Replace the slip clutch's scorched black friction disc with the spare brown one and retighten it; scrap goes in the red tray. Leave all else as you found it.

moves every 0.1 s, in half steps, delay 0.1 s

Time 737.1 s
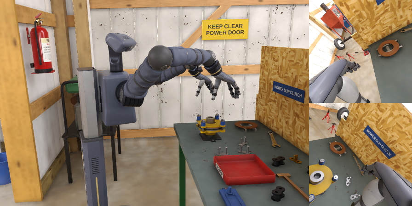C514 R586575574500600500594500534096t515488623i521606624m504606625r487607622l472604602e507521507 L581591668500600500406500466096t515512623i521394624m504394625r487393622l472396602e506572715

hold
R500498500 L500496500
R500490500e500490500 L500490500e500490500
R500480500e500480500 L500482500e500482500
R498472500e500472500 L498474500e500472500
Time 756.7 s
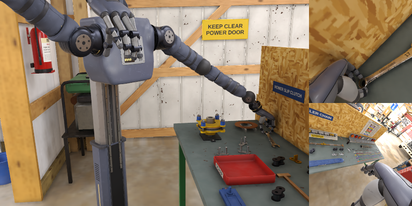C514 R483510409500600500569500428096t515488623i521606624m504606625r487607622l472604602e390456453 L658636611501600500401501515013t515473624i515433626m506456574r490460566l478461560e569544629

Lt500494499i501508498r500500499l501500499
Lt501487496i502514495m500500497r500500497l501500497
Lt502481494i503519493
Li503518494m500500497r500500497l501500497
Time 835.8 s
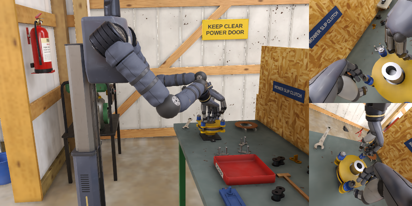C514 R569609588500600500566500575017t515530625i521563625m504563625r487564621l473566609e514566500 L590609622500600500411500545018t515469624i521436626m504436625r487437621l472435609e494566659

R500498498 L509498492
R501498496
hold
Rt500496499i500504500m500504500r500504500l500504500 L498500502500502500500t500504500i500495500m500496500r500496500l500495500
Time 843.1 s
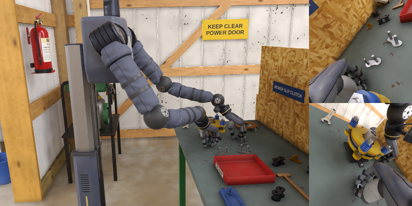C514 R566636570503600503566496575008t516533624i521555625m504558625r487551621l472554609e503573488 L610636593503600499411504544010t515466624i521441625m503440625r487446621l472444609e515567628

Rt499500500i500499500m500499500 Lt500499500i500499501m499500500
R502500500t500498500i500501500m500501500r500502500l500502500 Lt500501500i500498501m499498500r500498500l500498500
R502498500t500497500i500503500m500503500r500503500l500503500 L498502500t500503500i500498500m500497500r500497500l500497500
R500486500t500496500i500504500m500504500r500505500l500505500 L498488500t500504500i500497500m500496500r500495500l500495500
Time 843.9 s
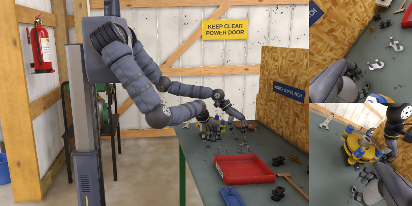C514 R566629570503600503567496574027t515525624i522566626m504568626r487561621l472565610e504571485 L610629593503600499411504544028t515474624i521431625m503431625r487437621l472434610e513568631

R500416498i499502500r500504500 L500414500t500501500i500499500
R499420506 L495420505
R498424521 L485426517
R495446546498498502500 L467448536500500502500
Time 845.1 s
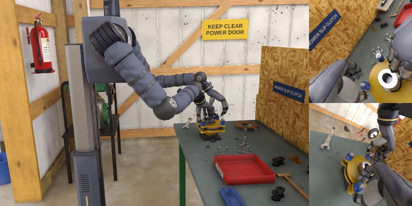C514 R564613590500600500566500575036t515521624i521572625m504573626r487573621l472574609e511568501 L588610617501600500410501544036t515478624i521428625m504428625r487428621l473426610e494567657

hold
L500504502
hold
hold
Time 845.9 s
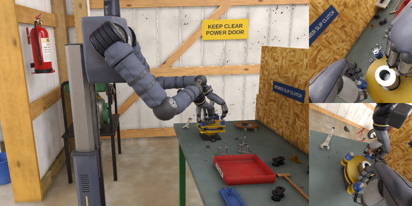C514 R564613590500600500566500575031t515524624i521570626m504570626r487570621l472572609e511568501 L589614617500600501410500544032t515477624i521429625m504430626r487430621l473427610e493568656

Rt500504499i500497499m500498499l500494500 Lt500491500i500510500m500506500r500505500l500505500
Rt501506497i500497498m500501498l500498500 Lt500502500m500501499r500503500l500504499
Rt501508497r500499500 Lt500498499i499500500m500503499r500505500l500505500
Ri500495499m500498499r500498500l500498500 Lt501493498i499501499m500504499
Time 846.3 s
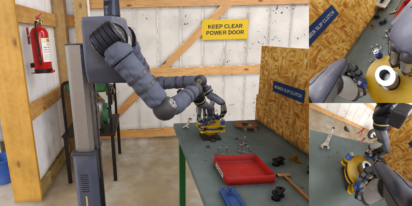C514 R564613590500600500566500575019t515530624i521564625m504564625r487561621l472563609e511568501 L589614617500600501410500544019t515472625i522439626m504437626r487439621l472437609e493568656

Li500500499m500503499l500503500
Li500502499m500503499r500502500l500502500
hold
Lt499493499m500504499
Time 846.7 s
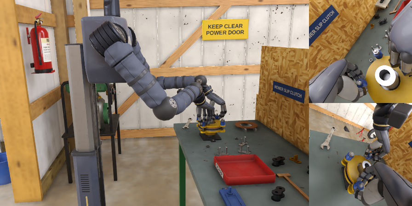C514 R564613590500600500566500575018t515530624i521564625m504563624r487559621l472561609e511568501 L589614617500600501410500544018t516470624i521438625m504438626r487443621l472441609e493568656

hold
Lt499493498
hold
hold
R500500502
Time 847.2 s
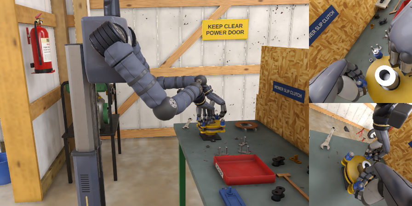C514 R564613590500600500566500575018t515530624i521564625m504563624r487559621l472561609e511568501 L588614617500600501410500544017t516470624i521438625m503438626r487444621l472442610e493568656

Lt499492498i500503499
hold
Lm501504498
hold
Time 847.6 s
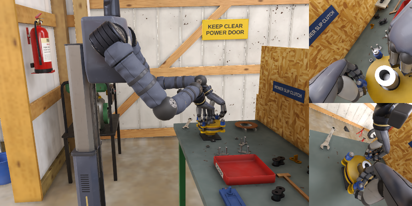C514 R564613590500600500566500575018t515530624i521564625m504563624r487559621l472561609e511568501 L588614617500600501410500544017t515470624i521438625m503438626r487444621l472442610e493568656

hold
R498488502 L500488500
R498476502 L500476500
R500462502 L500466500
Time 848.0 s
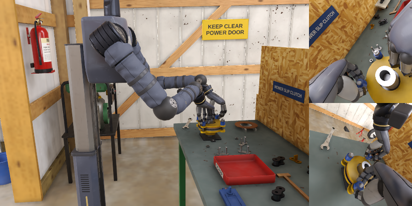C514 R564613590500600500566500575018t515530624i521564625m504563624r487559621l472561609e511568501 L588613617500600501410500544017t515470624i521438625m504438626r487444621l472442610e493568657

R502454500e517486494 L502458500t499491498
R514456489 L514456497
R532464475 L531462492
R555480458 L556478482
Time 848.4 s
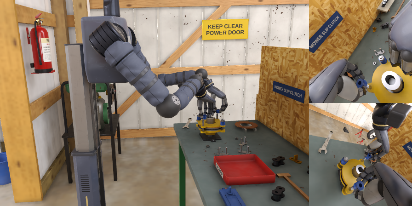C514 R565604590500600500566500575018t515530624i521564625m504563624r487559621l472561609e514566500 L590604617501600501410500544017t515470624i521439625m504437626r487444621l472442610e495566658

R570496445 L577496476
R574514442 L579520475
R565530448 L565542478
R538558468 L536566488
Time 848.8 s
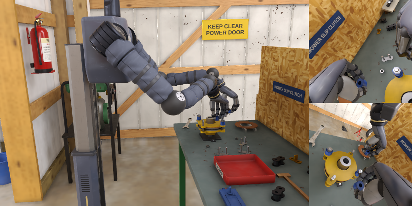C514 R578603579500600500566500575018t515530624i521564625m504563624r487559621l472561609e518562495 L604604613500600501410499544017t515469624i521438625m504437626r487444621l472442610e508563650

R514582489 L510584498
R500594502 L498592502
R498592502 L497588505
R498580500 L498574500
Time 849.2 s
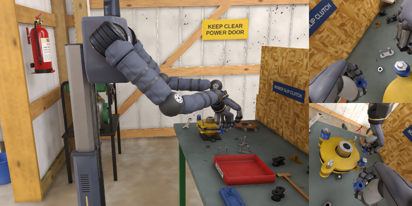C514 R584621575500600500566500575018t515530624i521564625m504563624r487559621l472561609e517563496 L609623611500600500410500544017t514469624i521438625m504437626r487444621l472442610e512565642

R500564498 L500558498
R498544498 L500540498
R498528498 L498526500
R498512502t502507499i499495499m501498500 L498512500
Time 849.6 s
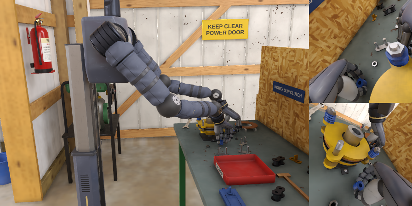C514 R584634575500600500566500575018t515530624i521564625m504563624r487559621l472561609e514566501 L609634611500600501410500544017t514469624i521438625m504437626r487444621l472442610e513566637

hold
hold
R502500498
Rt500504499i500495498r500499500l500499500 L500500500t501492498m500506498
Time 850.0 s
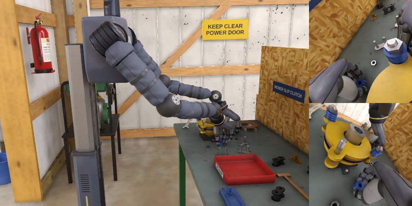C514 R584635575500600500566500575018t516530624i520564626m504563625r487559621l472561609e514566502 L609636611500600501410500544017t514469624i521438625m504437626r487444621l472442610e513566637

Rt500503499i500497499m500499499 Lt501494499i500502500m500504499
Rt500501500i500499500m500499500r500500501l501500500 Lt500498500i500501500m500501500
R500498500t501500500i500501500m500501500r500501500l500502500 L500498500t499501500i500499500m500499500r500499500l500499500
R500496500t500499500i500502500m500503500r500503500l500503500 L500496500t499502500i500498500m500497500r500497500l500497500
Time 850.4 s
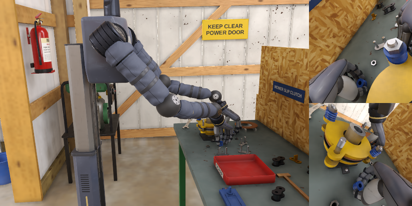C514 R584635575500600500566500575019t516529624i521565626m504562625r487559622l473561609e514566502 L609636611500600501410500544018t515470625i521438625m504437626r487444621l472442610e513566637

R500494500t500497500i500504500m500504500r500504499l499504500 L500494500t499503500i500496500m500496500r500496500l500496500
R500486500t500496500i500505500m500505500r500505500l500505500 L500484500t500504500i500495500m500496500r500495500l500495500
R498474500t499493500i500507500m500507501r500509500l500510500 L500470500t500508499i500492500m500492499r500486500l501489500
R498458500i500505500r500510500l501510500 L500450500t501506499r500487500l500491500
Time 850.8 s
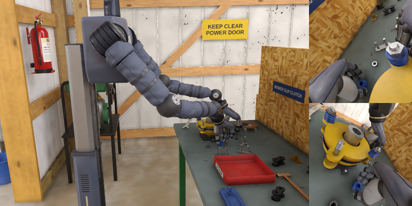C514 R584633575500600500566500575027t516526625i521569626m504567625r487563621l472566609e514566501 L609633611500600501410500544026t514474625i521433625m504432626r487439621l472437610e513566637

R500444500m500504500r500508500l500508500e512490477 L498432500l500491500
R500432500e515486474 L498420500i500498500m500499500r500496500l500494500
R498426500 L500414498
R500422498 L498410500498502500500
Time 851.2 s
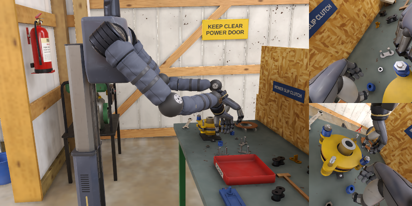C514 R584620575500600500566500575036t516521624i521573626m504572625r487573621l472575609e516564497 L609618611500600501410500544037t515479624i521428625m504427625r487427621l473426610e511565642

R502422502500502500500i500499500 L486416501498504500500
R513432516500510500500 L451444508500510502500
R525448534500518502500 L413476516500516502500
R533470548500524502500 L394494520500518500500
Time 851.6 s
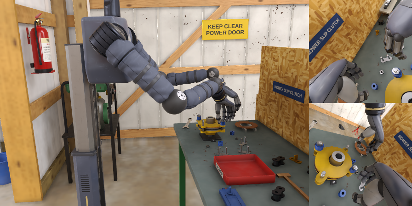C514 R586604577500600501570499571036t516521624i521572626m504572625r487573621l472575609e519561495 L602603612500600501413500549037t515479624i521427625m504427625r487427622l473424610e509563650

R536488556498528500500e524470566 L392500522498518500500
R535496548498524498500e528462554 L394502520498520502500
R527498533500518498500e522468538 L399500517500520502500
R515500513e510484518 L417500511500516502500
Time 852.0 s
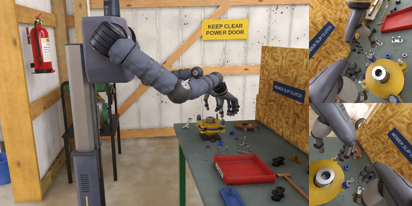C514 R593602588500600499582500558036t516521624i521572626m504572625r487573621l472575609e525554508 L578602617501600500421500561037t515479624i521427625m504427625r487427622l473424610e491564663

Re503494505 L438500507500512502500
L466500503
R500500500
hold
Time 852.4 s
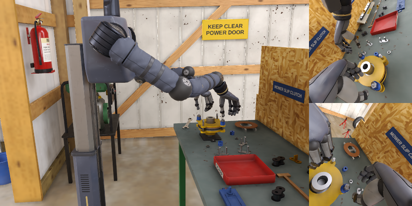C514 R594601588500600500583500556036t516521624i521572626m504572625r487573621l472575609e526552510 L567602618500600501425500566037t515479624i521427625m504427625r487427622l473424610e480561671

hold
hold
hold
L498500500
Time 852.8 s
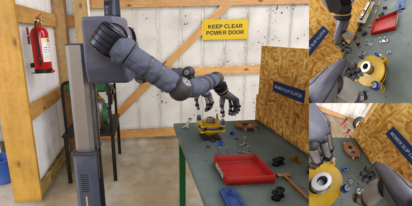C514 R595602589500600500583500556036t516521624i521572626m504572625r487573621l472575609e526552510 L568602619500600501425499566037t515479624i521427625m504427625r487427622l473424610e480561671

R498500498
hold
hold
L498500500
hold
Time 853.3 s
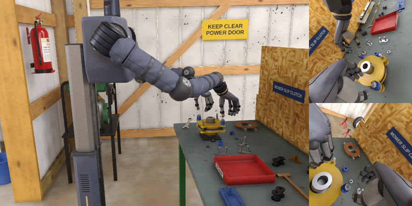C514 R594602589500600500583500556036t516521624i521572626m504572625r487573621l472575609e526552510 L567602619500600501425499566037t515479624i521427625m504427625r487427622l473424610e480561671

R500506500t499505500i500494500m500496500r500496500l500492500 L500506500t500492500i500507500m500505500r500505500l500506500
R500520500l500490500e505494497 L500520500t500490500i500510500l500510500
R500532500t500505500i500494500m500496500r500496500l500495500e509490496 L500534500t500496500i500504500m500505500r500505500
R502538498t500505500i500495500m500496500r500496500l500497500e508492498 L500540500t500497500i500504500m500505500r500505500
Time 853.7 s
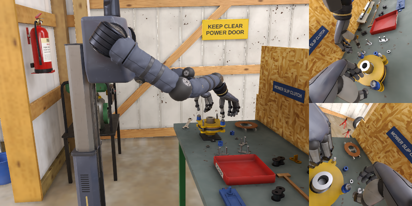C514 R594604589500600500583500556029t515524624i521568626m504569625r487570621l472569610e527552510 L567604619500600501425499566027t515474624i521433625m504431625r487430622l473430610e480561671

R492532493t500504500m500496500r500496500e506494489 L483532479t500502500i499500500m501500500r500505500
R476514485t500504500m500496500r500496500e505496466 L454516446t500497500i500503500m500500499
R464502495t500504499i500497499m500499500e502500471 L439502443t500499500i500501500m500503500
R458498523t500501500i501500500m500498500e504494499 L439498470t504495500i500501500m500502500r500504500l500504500
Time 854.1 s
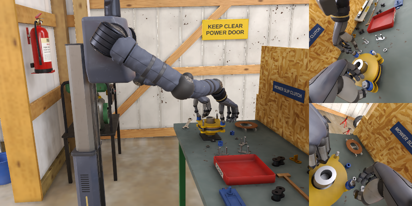C514 R593610587500600500583500556020t515529624i521563626m504565625r487565621l472566610e528550507 L563610614500600501425499566026t512475624i521436625m504433625r487436622l473434610e477564668

R455500548i501498499e511482522 L468498511t502493498i500503499m500503500r501500500l500500499
R451502567i501493498e510478537 L505500542t501492498i500505499m500502499r500499500
R469502566503498504500i500488498e505484542 L532500557i500504499m500502499r500501499l500498500
R498502551m502493498 L542500563m500502500r500503499
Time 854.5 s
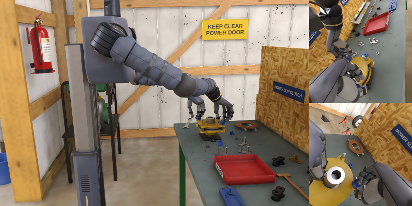C514 R587610592502600499584499554024t515530624i521568626m502571627r487564621l472566610e530547509 L557610612500600501425499567014t516467623i521439625m504436625r488433622l473435609e472563671

R533504499i500499500m500496499r501498500 L540502547t500500501m500505499l500505500
R556500445i500501500m500499500 L542504516t500500501m500505499r500501500
R544500427i500502500 L516506470t500499500i498510498l500505500e515520476
R505500444 L474502432t499505502i500499501m500499501r499500500l500496500e486528474
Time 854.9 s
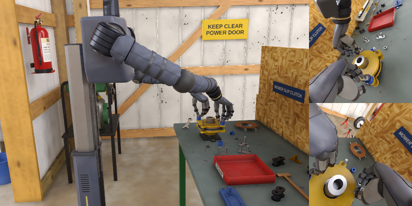C514 R591610594500600500583500555018t517529625i521562625m504563625r487564621l472566610e531545512 L565610621500600500425500566011t516464623i521438625m504438625r488437621l473438609e477561671

R474500481t496504499 L444498438t500506501r500499500
R456498524 L433498463t507500501
R454498546t500501500 L462500506t507497500
R451500567i501493499 L504500540t502499500i500499500
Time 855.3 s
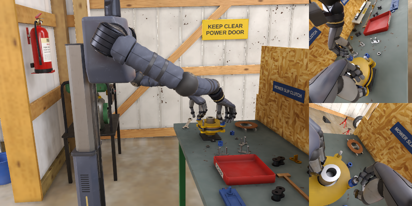C514 R590610588501600500584499555021t515530624i520569626m504563625r488564621l472566610e531546505 L557610610500600501425499566019t513471624i521438626m504437626r487436621l473435609e472565668

R469502568 L532500557
R494502558i500489498 L546500564r500504499
R531504504i500498500e508484517 L541502549
R553500450i500501500e514484477 L540502514m500504499
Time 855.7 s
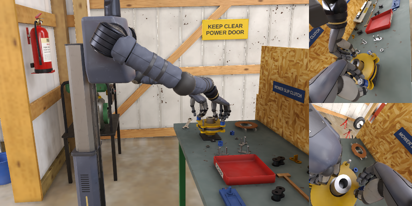C514 R586609597501600500584499555018t515531625i521563625m504565626r487565621l472566610e530546513 L561610617500600501425500567020t515470625i521437626m504433627r488435622l473434609e474561672

R542502426e510494449 L513504467i499507498m500501499
R506500440 L473500428i499503499
R478500474t494504499 L444498436i500501500
R456498524t499501499 L441500470t503494499i500499500
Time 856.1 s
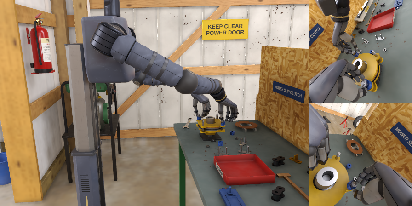C514 R592610587500600500583500555018t516530625i521563625m504563625r488564621l472566610e531545506 L563610614500600501425499566022t512475625i521438625m504437625r488436621l473434609e476564669

R454500553 L466500515
R452502573i500492499 L503500544t500499500
R469502566i500489498 L532500557
R498502547i500493499m502493498 L546500562
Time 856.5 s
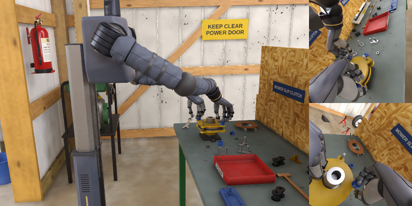C514 R587609592501600500584499554023t515531624i521567626m502570627r488564621l472566610e530547508 L557610612500600501425499567017t515469624i521437625m504437625r488432622l473434609e472562671

R534506497i500499499 L542502546500498500500
R556502447i500501500r500499500 L539504512m500505499
R542502428e513492446 L516504468i499507499m500501500
R504500442 L473500430
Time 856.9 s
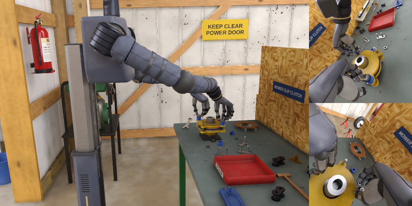C514 R591610594500600500583500555018t517529624i521562625m504563625r488564621l472566610e530545512 L565610621500600500425500566018t515469624i521435625m504437625r488436621l473434609e477561671

R477498476t495504500 L444498436i500501500
R456498524500500500500t499501500 L438498468t505494499i500499500e457504501
R456498552 L466498513e470492512
R452500573 L505500544e495484517
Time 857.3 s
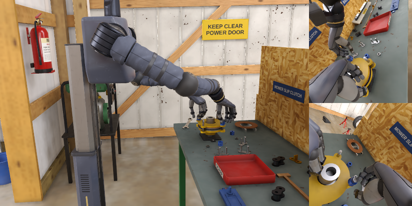C514 R590610587501600500584499554021t514530624i520570626m504563625r487564621l472566610e531546505 L557610609500600501425499566018t515470625i521438625m504437625r488436621l473434609e472564669

R469502566i501489498 L532502557
R501504543i500494499m502493498 L544502562t500501500
R534506497i500499500m501497499 L542504546
R557502449 L542504514i499505499m500506498
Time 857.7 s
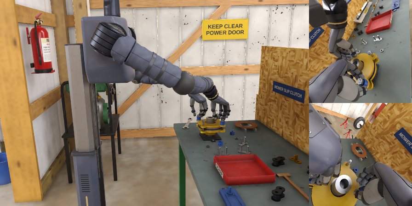C514 R586610598500600500584500555017t515531624i521562625m504564625r487564621l472566610e530546513 L561610618500600499425501566022t515469624i522433626m504433626r488436621l473434609e474561672

R541500430i500502500m500499500 L514504469i499507499m500501500
R504498442 L471498430i500502500
R477498476t495505499 L443498434
R458498523t499501500e496504503 L441500470t503495500i500499500
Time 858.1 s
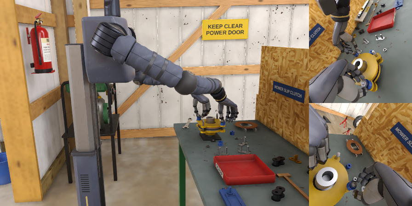C514 R592610587500600500583500555019t516529624i521563625m504563625r487564621l472566610e531546506 L563610615500600500425499566022t512474625i521438625m504437625r488436621l473434609e477563669

R455500550i500498500e497502527 L466500515i500499500
R452500571i500492499 L505500544t500499500
R469500566 L532500555
R497502554i500491498m503493498 L543500560
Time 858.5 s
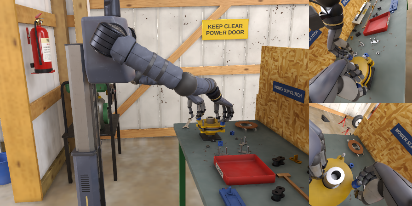C514 R588609590501600499585500553022t514530624i521571627m502564626r487564621l472566610e530546508 L556610611500600500425500566018t515470625i521437625m504437625r488433622l473434609e472562672

R533506499i500499500 L542502546
R554502448 L539504512m500504499
R542500428 L514504469i499507499m500501500
R504498442i500501500 L473498430i500502500
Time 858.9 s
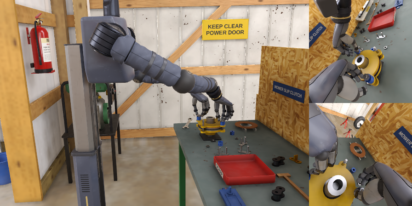C514 R589610596500600500583500555017t514530624i521561625m504563625r487564621l472566610e531545512 L564610621500600500425500566019t515469624i521434626m504437626r488436621l473434609e477560672

R475496477t496505499 L444496436
R456496524t500502500e498504502 L438498468
R456498552 L466500513i500499500
R452500573i501492498 L505502544e493486516
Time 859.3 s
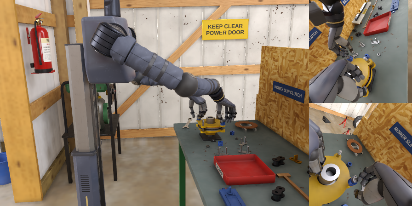C514 R590609587500600500584500555020t514530624i521567626m504563625r487564621l472566610e531546505 L558610610500600501425499566018t514471625i521438625m504437626r488436621l473434609e473563670

R470502563i501488498m501501500 L532500555e513486512
R490502561i500489498m502501501 L544500562e522486510
R529504510i500497500m502494499 L541502551
R552500454i500501500m500499500 L538502515m500503499
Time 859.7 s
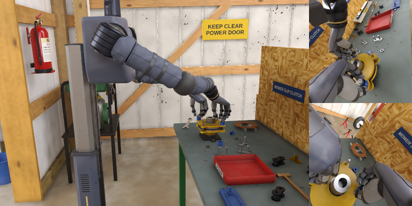C514 R586609596500600501584499555018t515531625i521562625m504566626r487564621l472566610e530546513 L561610616500600500425500566019t515470624i521437626m504434626r488436621l473434609e475560673

R548500435i500503501 L529502484i500506499m500500499
R529500453i500502500 L518498478
R517500472t494504499 Li500501500
Rt496503499 L502500498
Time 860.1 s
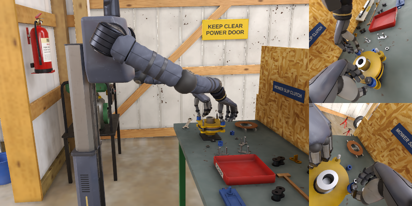C514 R594609589500600500583500555020t517528625i521563626m504563626r487564621l472566610e531545509 L567610619500600500425500566017t515469624i521437625m504437625r488436621l473434609e479561670

Rt499501499 L499502504i500499500
hold
R498500502 L498500502
R498500500 L498500500
